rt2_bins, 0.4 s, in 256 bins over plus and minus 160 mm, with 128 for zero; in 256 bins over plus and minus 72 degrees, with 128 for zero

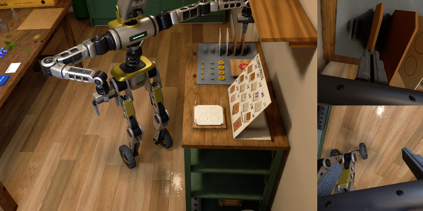R 300 -340 124, 0 0 -100, 0 -100 0, 110. L 213 762 167, -2 -2 -100, -64 -77 3, 3. Base. Camera 1560 -718 1253, -65 36 -67, 54 84 -8

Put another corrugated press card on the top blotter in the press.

0 128 128 128 128 128 128 0 143 116 169 128 128 128 255 128 128 128
